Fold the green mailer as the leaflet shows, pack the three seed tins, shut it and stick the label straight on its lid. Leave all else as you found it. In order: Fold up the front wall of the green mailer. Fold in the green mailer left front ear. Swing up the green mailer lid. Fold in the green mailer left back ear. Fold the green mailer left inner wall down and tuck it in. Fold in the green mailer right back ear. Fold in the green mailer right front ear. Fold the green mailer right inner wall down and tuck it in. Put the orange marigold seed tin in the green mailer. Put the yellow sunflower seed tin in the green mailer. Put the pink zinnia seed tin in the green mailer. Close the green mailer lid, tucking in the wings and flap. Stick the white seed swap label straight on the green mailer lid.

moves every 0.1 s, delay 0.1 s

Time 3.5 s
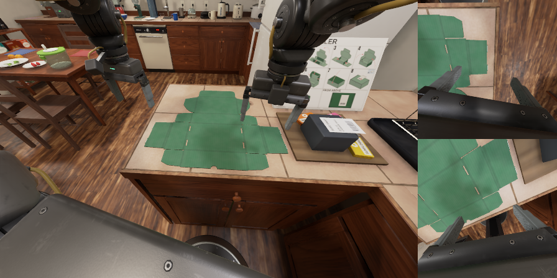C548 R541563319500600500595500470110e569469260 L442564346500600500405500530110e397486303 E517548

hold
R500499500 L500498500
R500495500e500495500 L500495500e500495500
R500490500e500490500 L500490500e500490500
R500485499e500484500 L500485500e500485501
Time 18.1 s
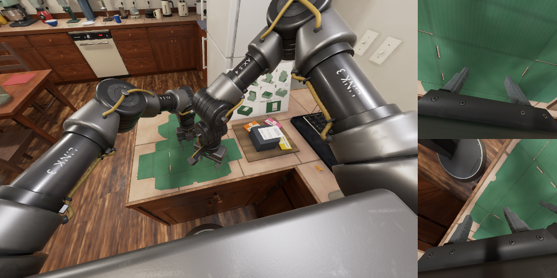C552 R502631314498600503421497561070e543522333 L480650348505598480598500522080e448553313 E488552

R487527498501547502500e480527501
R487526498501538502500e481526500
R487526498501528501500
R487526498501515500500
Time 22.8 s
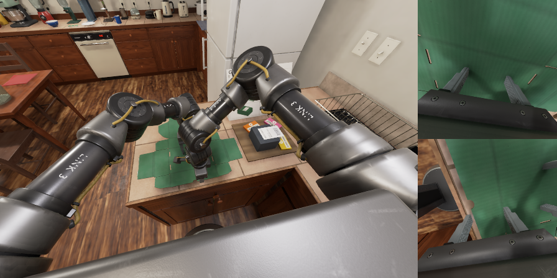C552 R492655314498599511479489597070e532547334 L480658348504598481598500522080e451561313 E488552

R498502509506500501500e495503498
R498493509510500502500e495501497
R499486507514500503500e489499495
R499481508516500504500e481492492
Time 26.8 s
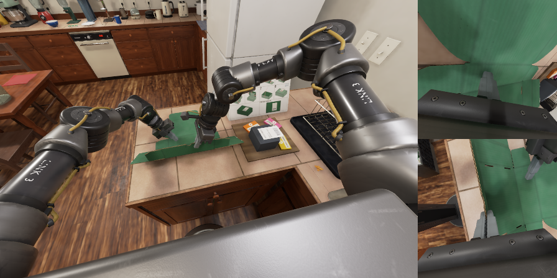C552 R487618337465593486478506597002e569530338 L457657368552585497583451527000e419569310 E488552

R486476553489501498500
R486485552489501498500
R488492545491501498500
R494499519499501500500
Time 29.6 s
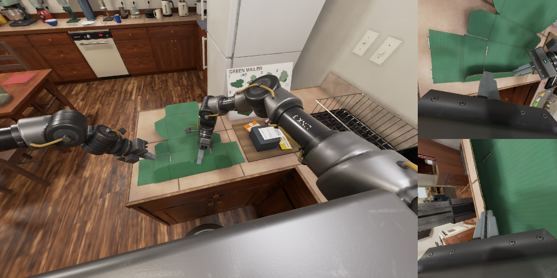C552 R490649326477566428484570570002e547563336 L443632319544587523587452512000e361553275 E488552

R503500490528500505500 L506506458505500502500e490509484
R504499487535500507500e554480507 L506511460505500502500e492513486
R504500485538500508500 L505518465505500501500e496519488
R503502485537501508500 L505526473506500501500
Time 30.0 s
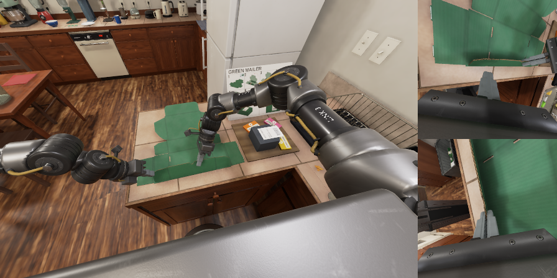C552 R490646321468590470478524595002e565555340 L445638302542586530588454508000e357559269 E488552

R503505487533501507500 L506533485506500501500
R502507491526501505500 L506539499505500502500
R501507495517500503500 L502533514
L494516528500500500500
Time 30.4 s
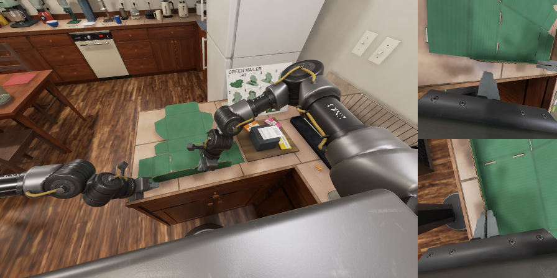C552 R492646317461592500478491597002e570554340 L447651301540585535589455506000e359573267 E488552

R499507502502501500500 L491501538497500499500
L497496541493500498500
L509497538490500498500e520484535
L521497534488500497500e529487541
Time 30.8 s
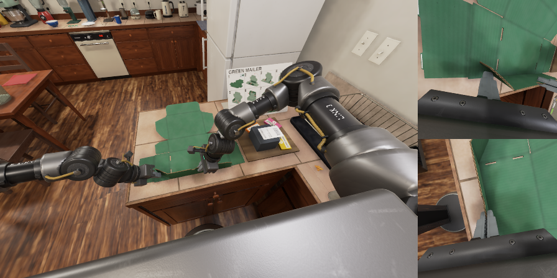C552 R492646317461592501479490597002e570554340 L448651317542587526588454510000e363568276 E488552

L530498525487500497500
L535500514487500497500
L534501502488500498500
L529502491490500498500
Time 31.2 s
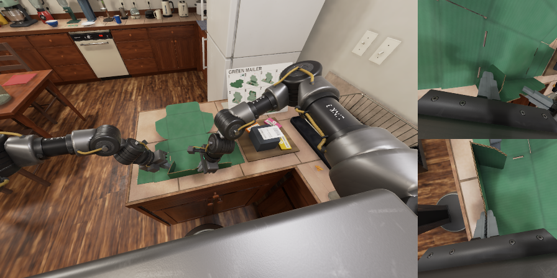C552 R492646317461592501479490597002e569554340 L460650321545588512587453518000e376567289 E488552

L524502486491499498500
L516503486493500498500
L503494493496500499500
L485477505498500499500
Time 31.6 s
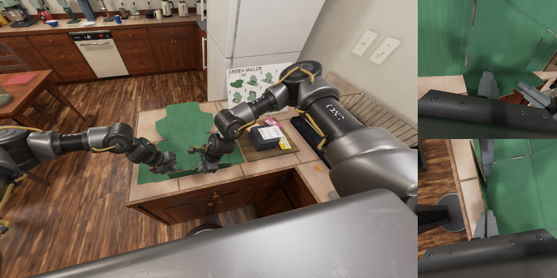C552 R491646317461592501479490597002e569554340 L466649316547588503585453523000e380568292 E488552

L472463514495494497500
L468458519486481492500e474474482
L467465523479470488500e473486476
L464477531476465486500e477498476
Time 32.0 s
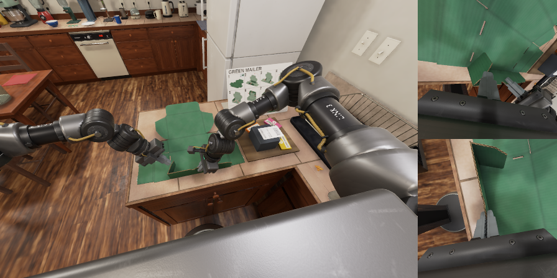C552 R492646317461592501479490597002e569554340 L453633325557582501567452557000e370558286 E488552

L462488538475464485540e484507481
L461496541474464484540e490512486
L462500542475464485540
L462502543475464485540
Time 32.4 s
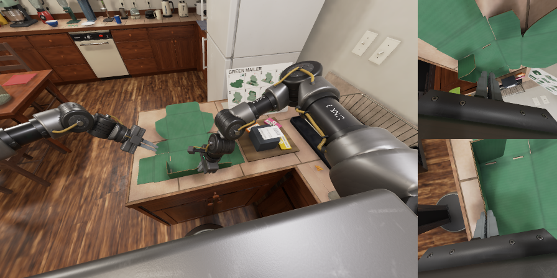C552 R492646317461592501479490597002e570554340 L437630341572569507517472595026e365562279 E488552

L464506544475464485540
L469513544475464486540
L476521545475464486540
L482529546476464486538
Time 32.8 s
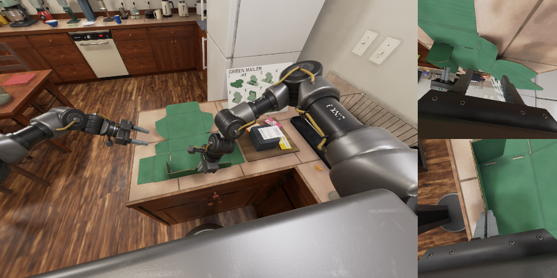C552 R492646317461592501479490597002e570554340 L426635357578560521470505595077e369572281 E488552

L488527537480470488500
L494517520489483494500
L499506507
hold
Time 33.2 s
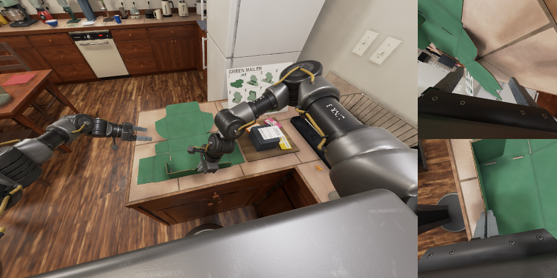C552 R492646317461592501479490597002e570554340 L423642366576556532447527580100e375579284 E488552

hold
hold
hold
L499502502
L499502503
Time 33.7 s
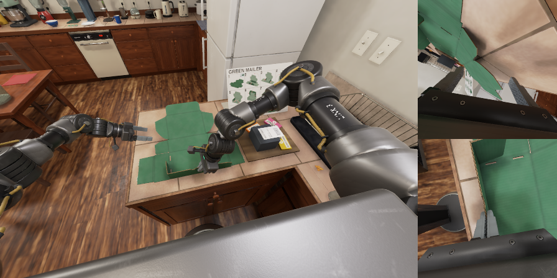C552 R492646317461592501479490597002e570554340 L423642366576556532447526581100e374579284 E488552

hold
hold
hold
L515508510
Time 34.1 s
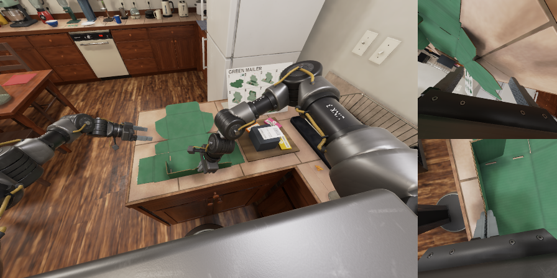C552 R492646317461592501479490597002e569554340 L423642367576556532447526581100e375579284 E488552

L531515518
L540519522
L537514521500500500500
L527492513501501500500
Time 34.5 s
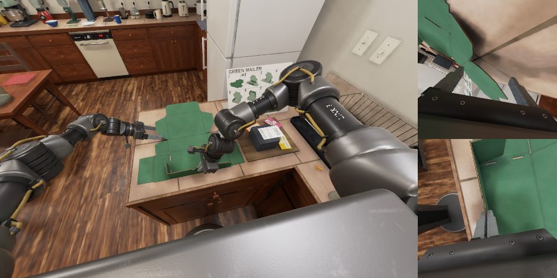C552 R491646317461592501479490597002e569554339 L437648374577556532447526581100e387582292 E488552

L515469503503502501490
L506457488506505502500
L503459475510508502470e462485476
L501466468512511503500
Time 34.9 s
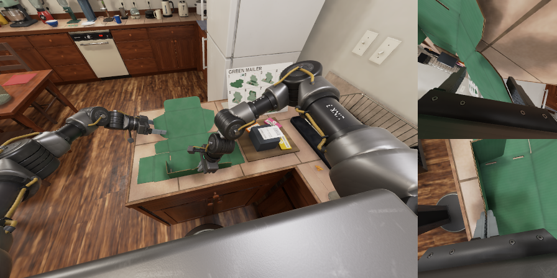C552 R492646317461592501479490597002e570554340 L442633370577555532452517586076e378578287 E488552

L502472465513512503465
L503479462515513504500
L504484460516514504466
L505491462514513503500
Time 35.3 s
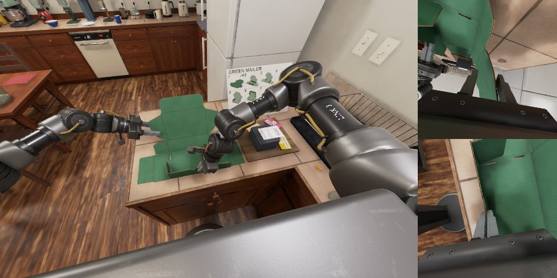C552 R492646317461592501479490597002e570554340 L443622352580553529471492595020e365574275 E488552

L505496467511511502473
L504499479506507501500
L502500490
hold
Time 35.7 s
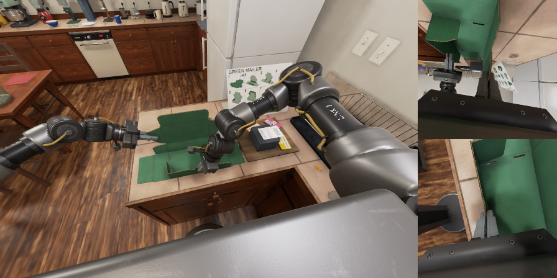C552 R492646317461592501479490597002e570554340 L444621344581553526479484596002e361574269 E488552

hold
hold
R500501501500500500500
hold
hold
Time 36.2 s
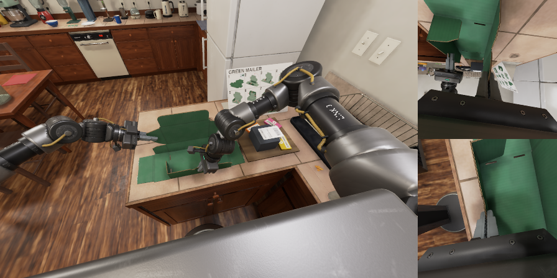C552 R492646316461592501479490597002e570554339 L445621343581553526479485597002e361574269 E488552

L500500500501500500500
R500500500500500500500
hold
hold
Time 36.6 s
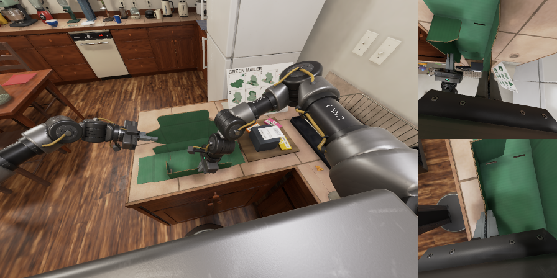C552 R492646316461592501479490597002e570554339 L445621343581553526479485597002e361574269 E488552

hold
hold
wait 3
R500500500500500500540 L500502500
R501499500500500500540 L500504500
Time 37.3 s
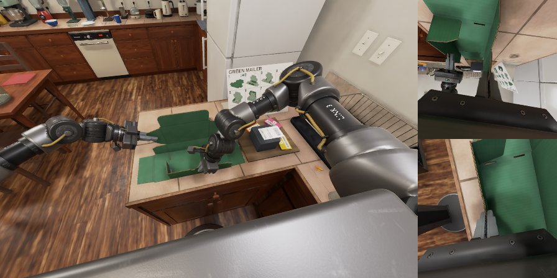C552 R492646316461592501479490597002e570554339 L445622343581553526479485597002e361574268 E488552

R503496501501499500540 L500506500
R506489502501499501540 L500506500
R513468504500499507535
R521448507498498513500
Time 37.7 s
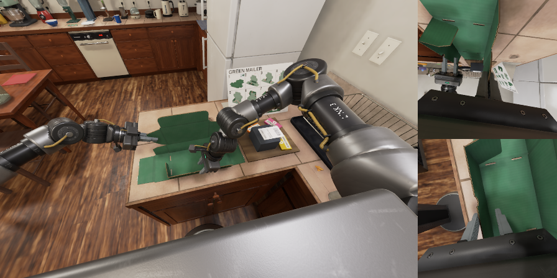C552 R495640317458591501478489597042e577551339 L445623344581552527478484596002e362575268 E488552

R530444521497498517500e584479480
R537450535497498518500e591486469
R539455543497497518500e583493463
R537456545497497518500e569497462
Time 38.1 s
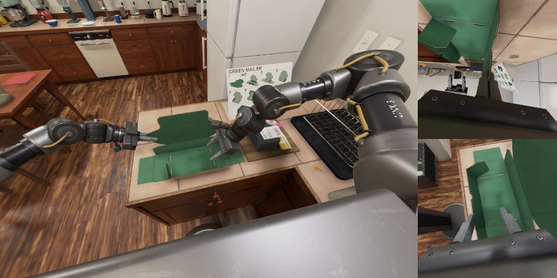C552 R508618329437578496478487597056e611543327 L444622344581553527478484596002e360575268 E488552

R532457547498498518500e549497467
R523463548498498518500e531501478
R492480545498498517500e499513501
R461501537497498515500e472525522 L501503500
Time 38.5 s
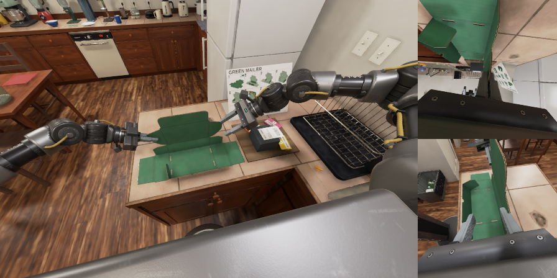C552 R516604348420559492479484596056e623545320 L444623344581552527478484596002e360575269 E488552

R449517521498499509500e462524526
R453522507500500504460
R464520498500500501460
R475516495500500500460
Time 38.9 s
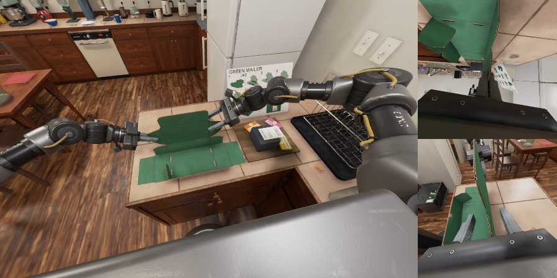C552 R497612353416552489478485596041e610553328 L445623344581552527478484596002e361575268 E488552

R487509497500501500460
R495504499500501500465
hold
hold
